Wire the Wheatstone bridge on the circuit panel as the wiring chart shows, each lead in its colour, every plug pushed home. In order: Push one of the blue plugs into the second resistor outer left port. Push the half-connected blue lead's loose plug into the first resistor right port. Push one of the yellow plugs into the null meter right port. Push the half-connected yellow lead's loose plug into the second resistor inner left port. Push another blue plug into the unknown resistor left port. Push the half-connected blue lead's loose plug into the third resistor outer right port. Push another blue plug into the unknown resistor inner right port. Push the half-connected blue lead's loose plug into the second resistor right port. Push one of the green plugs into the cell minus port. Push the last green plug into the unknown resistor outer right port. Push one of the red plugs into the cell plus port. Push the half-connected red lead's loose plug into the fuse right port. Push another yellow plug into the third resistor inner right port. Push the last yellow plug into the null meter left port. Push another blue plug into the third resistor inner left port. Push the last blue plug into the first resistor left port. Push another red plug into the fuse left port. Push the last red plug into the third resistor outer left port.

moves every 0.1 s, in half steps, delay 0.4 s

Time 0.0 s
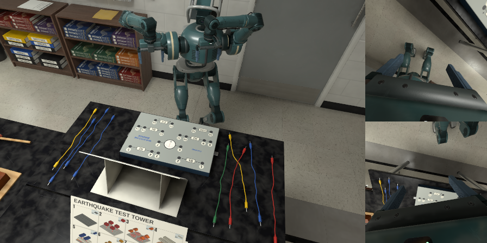C547 R459695552499600500599501515110e420663612 L538694555500600501401500485110e603654589

hold
R500496500 L500496500
R500488500e500488500 L500488500e500488500
R500474500e500474500 L500474500e500472500
R500462500e500460500 L500462500e500460500
R500452500e502454501 L500452500e500456500
R500446500e503452500 L500446500e497454500
R500448500e503454500 L500448500e497456500
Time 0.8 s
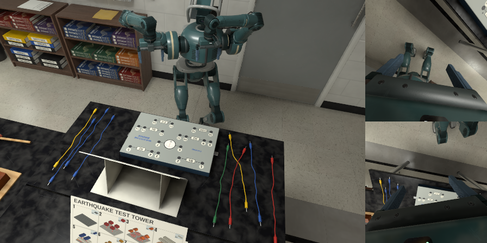C547 R459692552499600500599501515110e421660612 L538692555500600501401500485110e603651589

R500456500e500458500 L500456500e500458500
R500460500e500458500 L500460500e500458500
R500460500e500458500 L500460500e500458500
R500458500e500458500 L500458500e500458500
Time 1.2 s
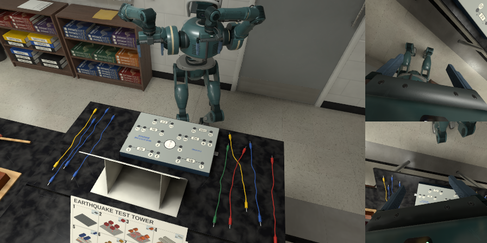C547 R459682552499600500599501515110e421651612 L538681555500600500401500485110e602642589

R500458500e500458500 L500458500e500458500
R500458500e500458500 L500458500e500458500
R500460500e500460500 L500460500e500458500
R500460500e500460500 L500460500e500458500
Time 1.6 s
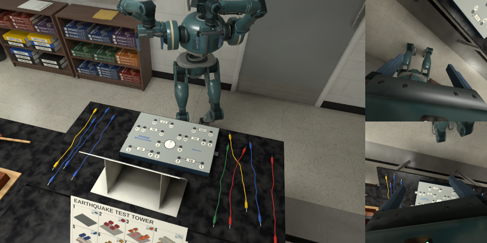C547 R459673552499600500599501515110e421642612 L538672555500600500401500485110e602633589

R500462500e500460500 L500462500e500460500
R500460500e500460500 L500460500e500460500
R500460500e500460500 L500462500e501460498
R500468500e496464499 L500468500e504460498
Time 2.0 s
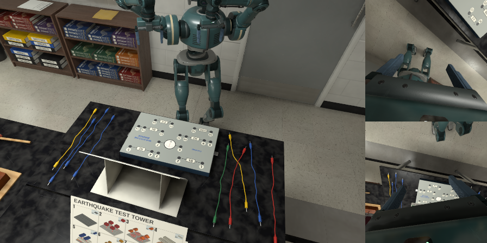C547 R459664552499600500599501515110e421633612 L538663555500600500401500485110e602624589

R500482500e496474499 L500480500e504470498
hold
hold
hold
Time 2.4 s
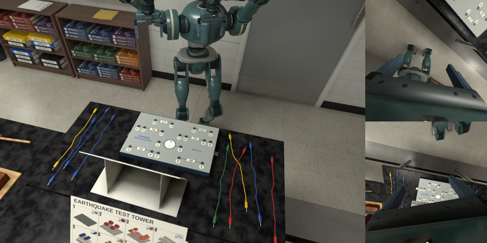C547 R459656552499600500599501515110e421625612 L538656555500600500401500485110e602616589

hold
hold
hold
R497500500500502500500
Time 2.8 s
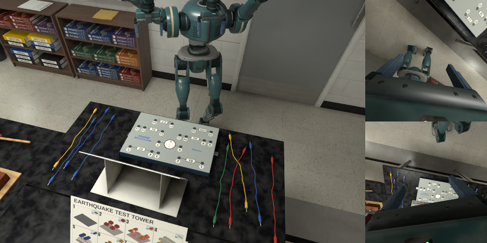C547 R459656552499600500599501515110e420623612 L538655555500600501401500485110e603614588

R494500501498506499500
R490502500498512496500
R486504499498518493500
R480508500496522492500
R477510500496526492500e483520520
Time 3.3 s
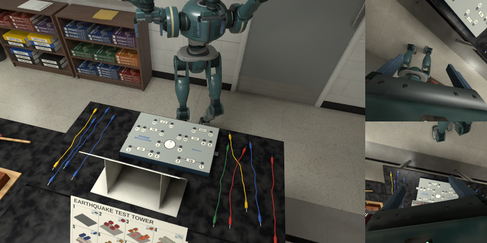C547 R458656552499600500599501513110e420624613 L538655555500600500401500485110e603614589

R474512501497532488500e483522522 L500500500
R473514500496536485500e480528523
R473518500496538485500
R474522498498540483500
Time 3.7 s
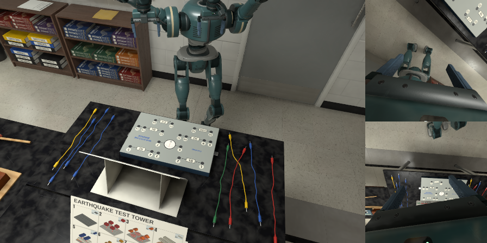C547 R454657552505600497600495497110e417628615 L538655555500600500401500485110e603614589

R478526496500544480500
R482530494502546477500
R487532490504546475500
R494536485505546474500e478556506
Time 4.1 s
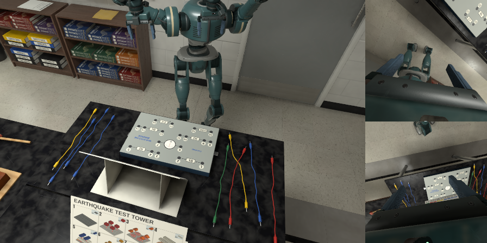C547 R448661552515599491594483470110e412635620 L538655555500600500401500485110e603614589

R502538484508544473500e480560497
R511538478510544473500e482562487
R521538476512542474500e486562479
R533536472515540474500e489562472
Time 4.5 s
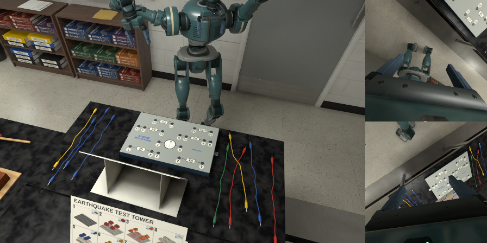C547 R445667550529595486574469441110e407646622 L538655555500600500401500485110e603614589

R543538469519538474500e493556462
R548542469522532477500e497550453
R554548471525526484500e501542451
R558552473526522489500e507536448
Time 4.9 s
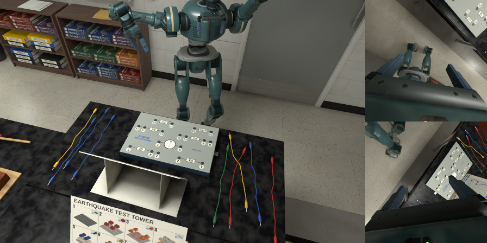C547 R449676545542589482545462419110e404660618 L538655555500600500401500485110e603614589

R560554477528520493500e509530444
R563550479527518498500e513520442 Le501498498
R563546482523516502500e517508443 Le501502498
R565542483522516507500e520500440 Le502504501
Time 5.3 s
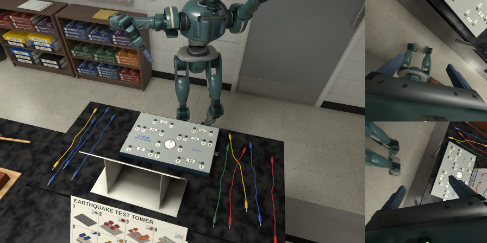C547 R460685538551585488522473406110e404669608 L538655555500600500401500485110e603614589

R561542488523514510500e521494441 Le500502500
R553538492520514513500e522486447 Le502500501
R549534494517516518500e525482449
R542530494513516520500e527474453
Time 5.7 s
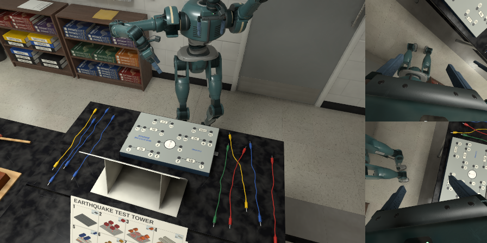C547 R473695534550587497510491401110e408671595 L538655555500600500401500485110e603614588

R534528495510516520500e524470461
R525526496509516522500e522468467
R520524497506516522500e523466470
R511522496503516522500e525462474
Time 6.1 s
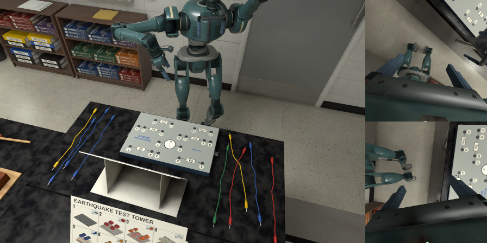C547 R484703533539592504499505400110e413668584 L538655555500600500401500485110e603614588

R505518494503516522500e525458476
R499514494502516521500e520464483
R495512494498516519500e520466487
R492510494497516518500e517468490
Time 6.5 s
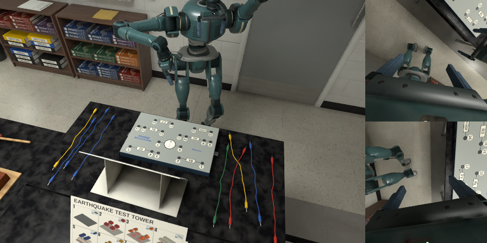C547 R488708532525597505486509401110e418660578 L538655555500600500401500485110e603614588

R489506494497514518500e515470494
R489504494496512515500e514474495
R489504494498510513500e514476495
R491502496497508510500e510480497
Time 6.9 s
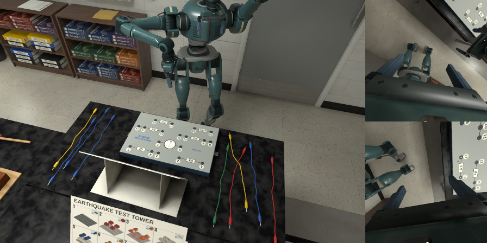C547 R487711531511599503474506404110e422653575 L538655555500600500401500485110e603614588

R492502497498506506500e506488499
R494500498499504504500e502494501
Re503496500
hold
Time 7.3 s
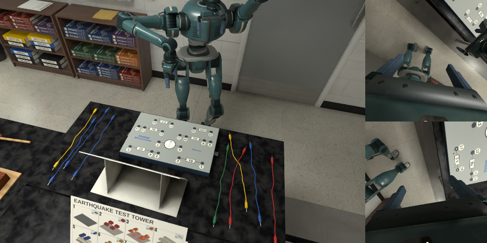C547 R485712529502600501466501406110e425648574 L538655555500600500401500485110e603614588

hold
hold
B503498498
B508493493
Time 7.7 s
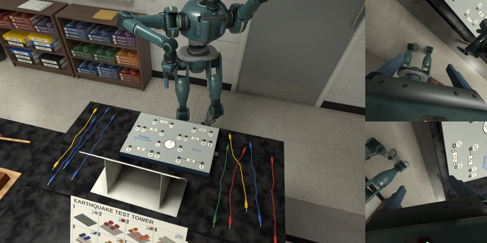C547 R484712529500600500464500407110e425647574 L538655555500600500401500485110e603614588

B515488488
B521483483
B526478479
B531474475
B535470471
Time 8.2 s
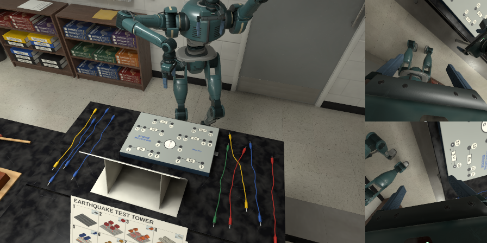C547 R481711527500600500463500407110e422647572 L534654552500600500401500487110e600614584

R498502499 B539467468
B542464465
B544462464
B545460462
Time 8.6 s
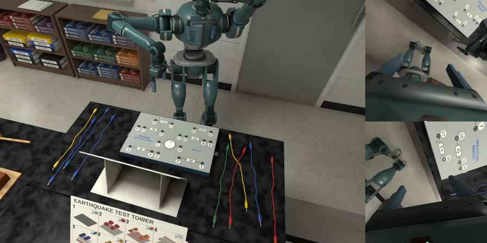C547 R464711517500600500456500410110e409647566 L519655538500600500400500494110e587614566

B546460461
B546460461
B546461462
B544462464
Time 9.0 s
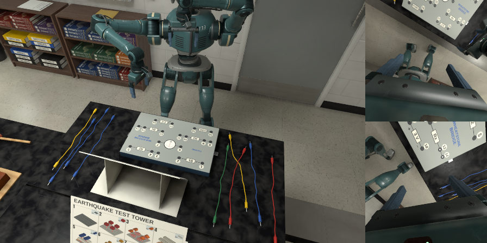C547 R438712505500600500447500415110e388647560 L495655520500600500400500505110e565614540

B542464466
B539466468
B535470471
B531474474
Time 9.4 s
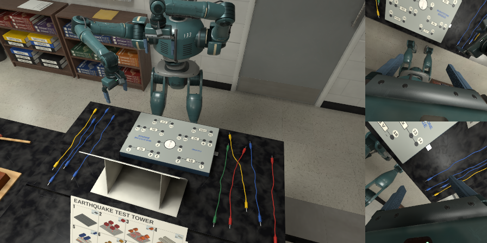C547 R409712496500600500438500422110e366647556 L467655504500600501401500516110e539614516

B526479478
B520483483
B514488488
B509493493
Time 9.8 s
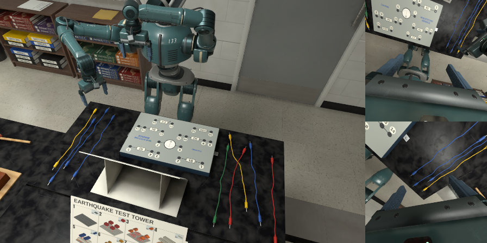C547 R385712490500600500431500427110e348647554 L444655494500600501403500524110e517614500

hold
hold
hold
hold
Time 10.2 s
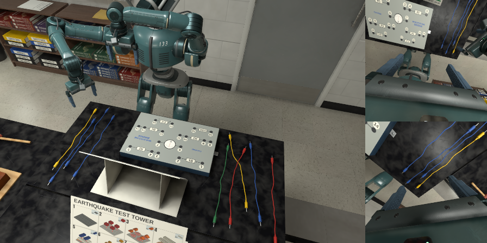C547 R375712489500600500428500430110e340647554 L434655490500600501404500528110e507614493

hold
hold
hold
R498500479498502499460
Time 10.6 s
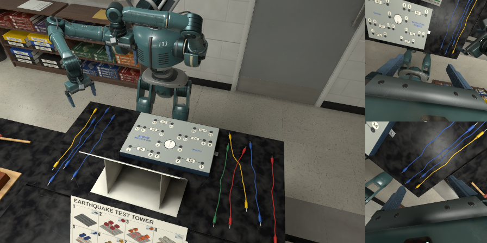C547 R375712489500600500428500430110e340647554 L435655490500600500404500528110e507614493

R496502455495508496460
R497520433488520489460
R496540422479532484460
R495554416472540481460
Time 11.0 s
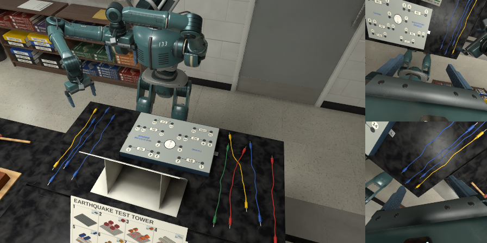C547 R375712487500600500428500431110e341647553 L434655490500600500404500528110e507614493

R495556414467542481460e498526486
R495554414465544484460
R496554412464544485462
R496554412464544488500
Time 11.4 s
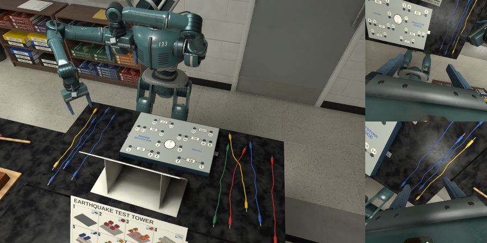C547 R374719472509599486415500447074e341651547 L434655490500600500404500528110e507614493

R494556411462544491500e510536463
R496554412461544496500e514546458
R496556415461544499500e519554454
R499556414463542500500
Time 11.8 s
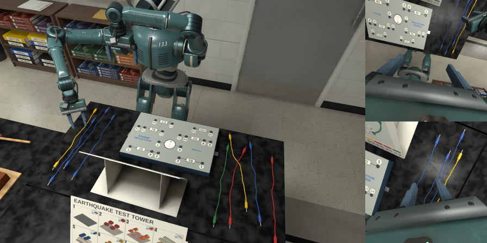C547 R373730453510591460403500476038e342657542 L434655490500600500404500528110e507614493

R499560417464538501500
R497562430476526502500
R495562449487512500500
R499538472
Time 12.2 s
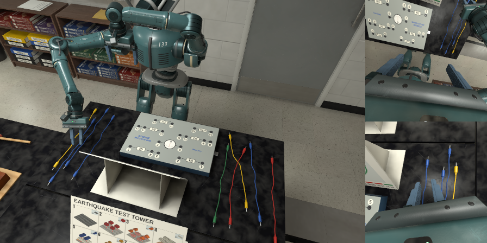C547 R372742435494577437400499508027e347667531 L434655490500600500404500528110e507615493

R500516490
hold
hold
R494520478500508500500e523508480
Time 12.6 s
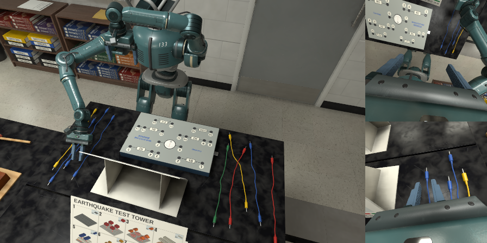C547 R371754424486570430402500520027e353680523 L434655490500600500404500528110e507615493

R488540456500514500500
R489546452500514500500
R491538461500512500500
R495530474
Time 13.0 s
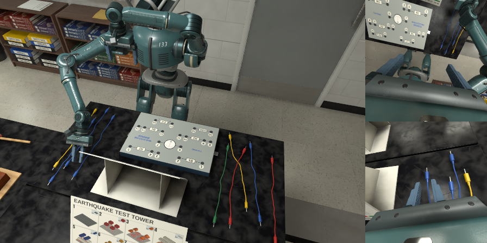C547 R370755422485569430402500522027e355681522 L434655490500600500404500528110e507614493

R498524483
R498514493
hold
hold
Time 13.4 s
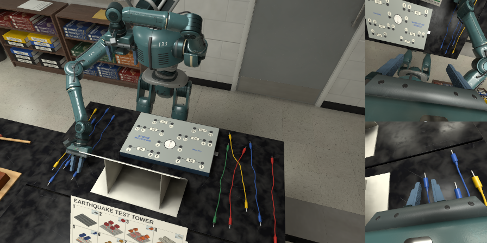C547 R368763414479570431404500530027e365688515 L434655490500600500404500528110e507614493

hold
R501502498500500500474
hold
hold
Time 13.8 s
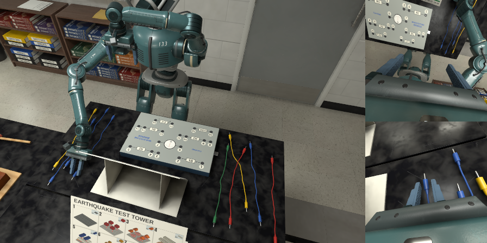C547 R368765413479570431404500530027e366689514 L434655490500600500404500528110e507614493

hold
hold
hold
hold
hold
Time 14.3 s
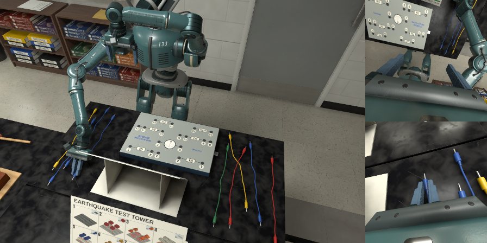C547 R368765413479570431404500529012e366689514 L435655490500600500404500528110e507614493

R503472502
R508438509502502501500
R526412525506506499500e469434512
R544412548514512495500e472428511
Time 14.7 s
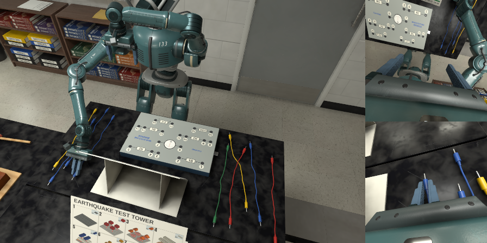C547 R368765413479569431404500530012e366689514 L434655490500600500404500528110e507614493

R551428575524518491500e475432514
R552448598532524487500e480442517 Le499500502
R546464612538528483500e481452518
R543478619539530481500e479468522
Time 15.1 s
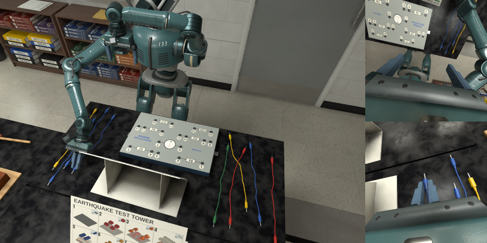C547 R373750418477572435406500534012e360678516 L434655490500600501404500528110e507615493

R539488621536528479500e478476523 Le501500498
R539492621534528478500
R541494623535530476500
R547494617534530475500
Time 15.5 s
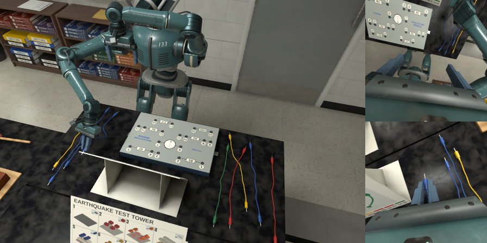C547 R383741441476588459414500550012e355668520 L434655490500600500404500528110e507614493

R560498614533528472500
R575500601530528470500e493502510
R595500563528528469500
R613500522525528469500
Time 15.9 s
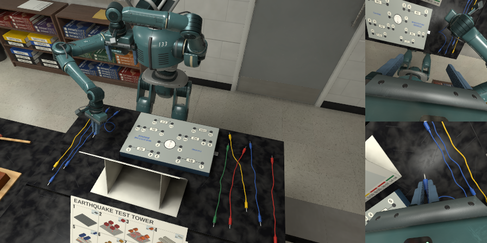C547 R392739465486598484426500567012e350666526 L434655490500600501404500528110e507614493

R618502478525528466500
R612502446522530467500
R602500426519530464500
R598500418516528465500
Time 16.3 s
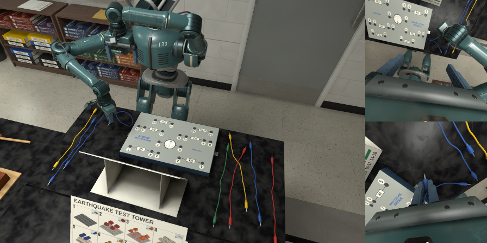C547 R411739479507600505440500580012e352668524 L434655490500600500404500528110e507614493

R595500413515528464500
R595500409513528462500
R593500412510530463500
R596500414509528462500
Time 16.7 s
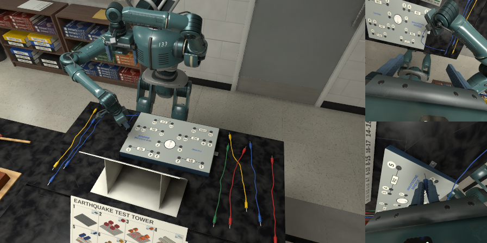C547 R433739466533593516458499591012e366676512 L434655490500600500404500528110e507614493

R595502426505524469500
R591508441502518477500
R576518462500510487500
R554532481
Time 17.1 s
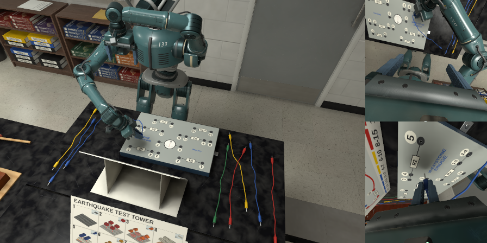C547 R453739448559579515477499597012e383686504 L434655490500600500404500528110e507614493

R529536492
R511534498
R501520498
hold
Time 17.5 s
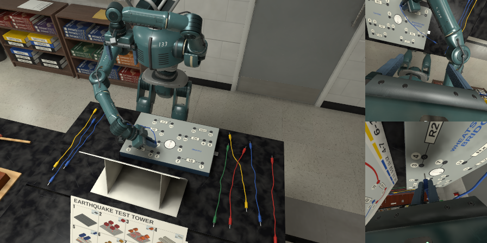C547 R469742439569572511484500599012e400691500 L434655490500600500404500528110e507614493

hold
hold
R494504501
R492508501
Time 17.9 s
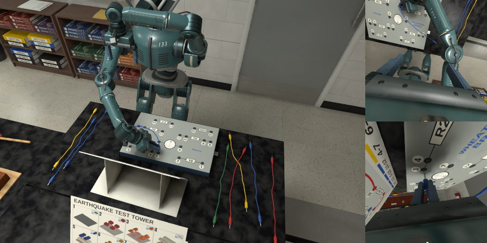C547 R470747439569572511485500599012e404693500 L434655490500600500404500528110e507614493

R493508502
R497504500
R500504500
R500508500
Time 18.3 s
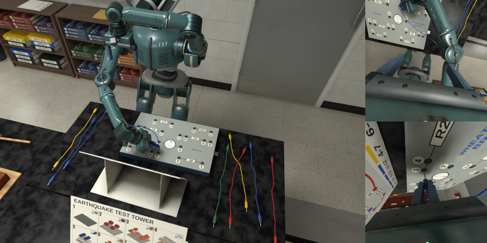C547 R469748439569572511485500599012e403693501 L434655490500600500404500528110e507614493

R500510500
R500510500
hold
hold
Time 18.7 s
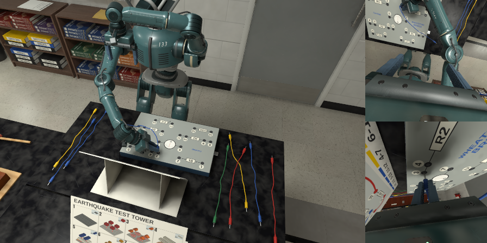C547 R469749439569572511485500599012e403694501 L434655490500600500404500528110e507614493

hold
R500512500
R502522501
R502526501
R502524501
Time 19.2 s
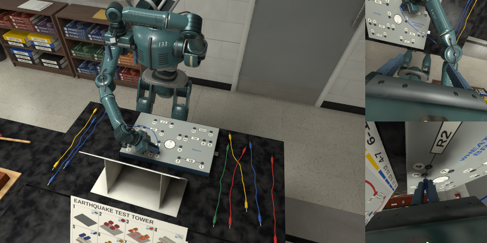C547 R469750439569572510485500599012e403694501 L434655490500600500404500528110e507614493

R502524501
R502524501
R502518501
hold
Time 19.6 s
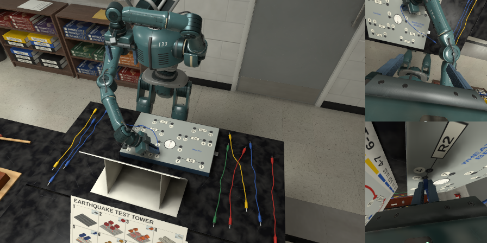C547 R469752439569571510485501599012e406696501 L434655490500600500404500528110e507614493

hold
R502508501
R500500503
R500498503
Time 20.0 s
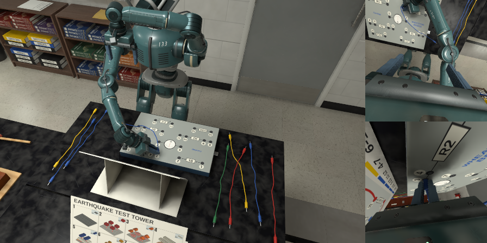C547 R469753439570571510485500599012e407696501 L434655490500600500404500528110e507614493

hold
hold
hold
R502498501502500501510
hold
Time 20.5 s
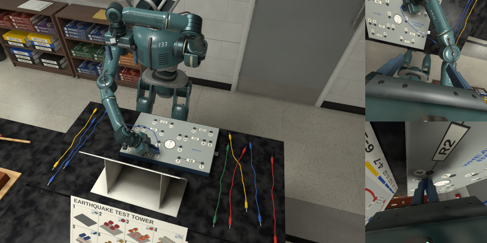C547 R469753439569572510485501599012e405696501 L434655490500600501404500528110e507615493

hold
hold
R496496499
R478476496
R455454494
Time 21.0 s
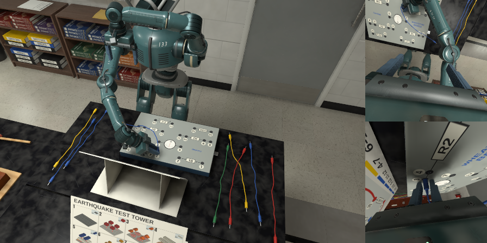C547 R469753439568572510485500599022e405696501 L434655490500600500404500528110e507614493

R430432490
R413420493500494503500
R400426503496480515500
R394442518492468527504
